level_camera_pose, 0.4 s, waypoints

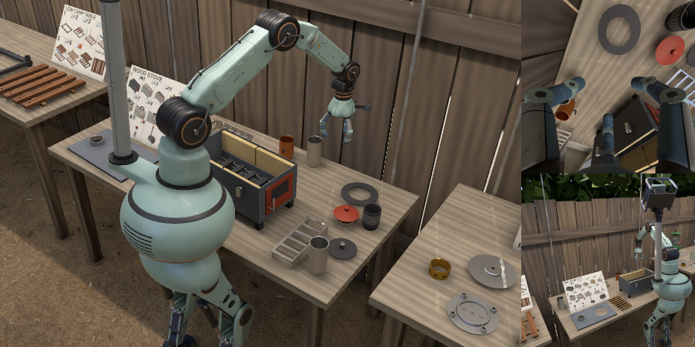R 283 1000 1643, 1 100 0, -60 0 -80, 76, tips 0 -46 146, 40 23 147, -40 23 147. Base. Camera 1902, 0 58 81, 100 0 0
R571750661501600500440500420076t500500500i500500500m500500500 B500500500

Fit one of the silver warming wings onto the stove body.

R571750661501600500440501420076i501500500 B490562501
